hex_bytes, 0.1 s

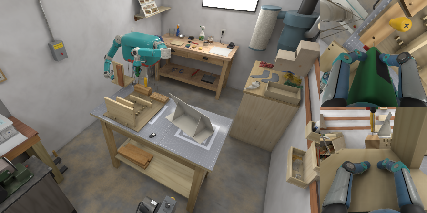R -458 1093 1810, 85 3 -52, -39 71 -58, 22, tips 0 -18 123, 18 0 123, 0 18 122, -18 0 123. L -230 907 1672, -3 100 -1, 88 2 -48, 35, tips 0 23 121, 24 0 121, 0 -26 122, -24 0 121. Base. Camera 2123, 0 63 77, 100 0 0

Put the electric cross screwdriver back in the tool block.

800800800800800800F2180080080080080080080080080080080080080880C826800800800D6F800800800800800800800800800800800800800800800
